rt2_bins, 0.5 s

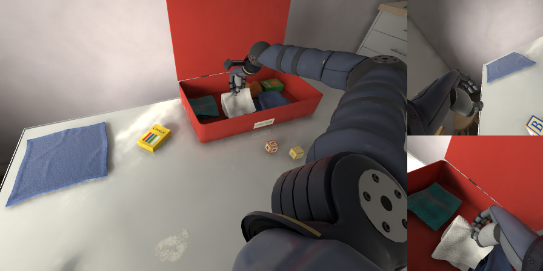R 504 -640 98, -4 2 -100, 90 -44 -4, 5, tips 16 43 122, 20 62 126, 3 63 126, -13 57 122, -27 58 109. L 471 251 134, 41 -26 -87, -87 18 -46, 30, tips 15 -25 124, 21 -69 125, 4 -70 125, -13 -69 122, -28 -72 109. Base. Head -45 46. Camera 107 -57 557, 49 -49 -72, -71 -71 0

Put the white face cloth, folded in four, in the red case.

0 152 117 114 133 135 128 255 128 128 128 128 127 128 128 127 128 128 128 128 128 127 128 128 128 128 128 128 128 175 128 128 128 128 128 128 128 128 128 128 128 128 128 128 128 128 128 128 128 128
